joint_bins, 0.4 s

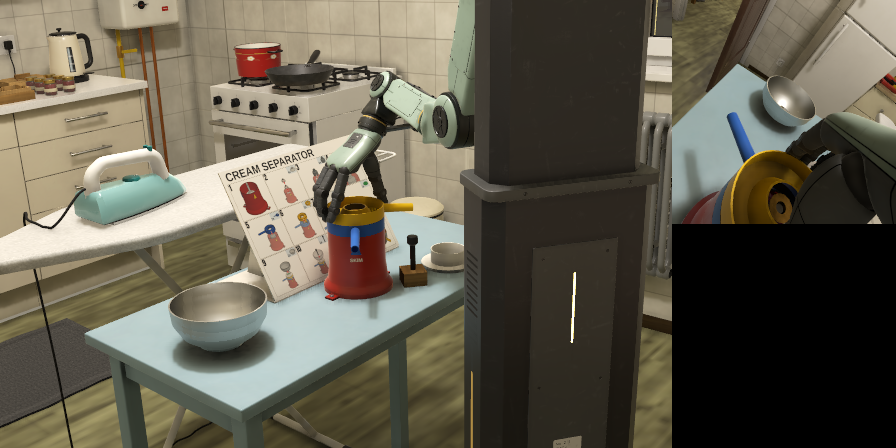R joints -7 13 83 37 -106 -101, 477 161 182, 0 0 -100, -43 90 0, 115, tips 20 -21 145, 27 128 148, 6 125 150, -16 121 145. Torso joints 824. Base. Camera -1189 544 723, 93 -19 -32, -22 -98 -5

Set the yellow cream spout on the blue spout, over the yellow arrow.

131 130 141 131 116 138 255 128 121 123 128 136 122 127 138 123 128 140 124 128 128 128 128
